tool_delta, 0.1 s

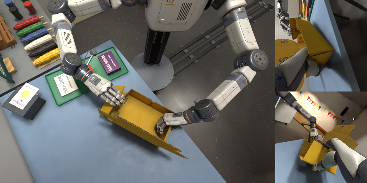R -76 624 219, 45 84 -30, 70 -54 -47, 84, tips 18 4 127, 21 104 125, 4 103 125, -13 104 122, -28 103 103. L 170 716 74, -23 77 -59, 91 -5 -41, 4, tips 13 -40 122, 20 -59 124, 4 -59 124, -13 -63 120, -28 -59 108. Base. Camera 1537, 5 93 36, 100 -5 0

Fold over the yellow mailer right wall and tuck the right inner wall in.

R511540504511501500502t500497499i500499501m500500500r500500500l500499500 L504499507496501500496t505481492i500512497m500507498r500499500l500500500
